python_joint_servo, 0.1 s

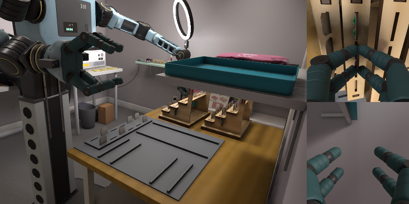R joints 53 96 -80 119 -64 -30 148, 552 -389 403, 99 14 -1, 1 0 100, 48, tips 18 -32 131, 19 32 131, -19 32 131, -19 -32 131. L joints 54 69 -77 79 -98 56 -4, 501 452 134, 21 -4 -98, 95 -24 21, 0, tips 19 7 130, 19 -7 130, -19 -7 130, -19 7 130. Torso joints 807. Base. Camera 785 -735 470, -36 88 -31, 92 40 5
right.servo_j([0.933, 1.673, -1.404, 2.069, -1.114, -0.523, 2.577])
right.gripper.move(0.048)
right.move_thumb(0.018, -0.032, 0.131)
right.move_index(0.019, 0.032, 0.131)
right.move_middle(-0.019, 0.032, 0.131)
right.move_ring(-0.019, -0.032, 0.131)
left.servo_j([0.947, 1.212, -1.338, 1.386, -1.718, 0.969, -0.068])
left.gripper.move(0.000)
left.move_thumb(0.019, 0.007, 0.130)
left.move_index(0.019, -0.007, 0.130)
left.move_middle(-0.019, -0.007, 0.130)
left.move_ring(-0.019, 0.007, 0.130)
torso.move(0.807)
base.move(0.000, 0.000, 0.000)

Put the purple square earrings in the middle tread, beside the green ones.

right.move_middle(-0.019, 0.033, 0.131)
left.servo_j([0.936, 1.215, -1.338, 1.384, -1.708, 0.952, -0.077])
left.move_thumb(0.019, -0.002, 0.126)
left.move_index(0.019, 0.008, 0.122)
left.move_middle(-0.019, 0.006, 0.123)
left.move_ring(-0.019, -0.005, 0.124)
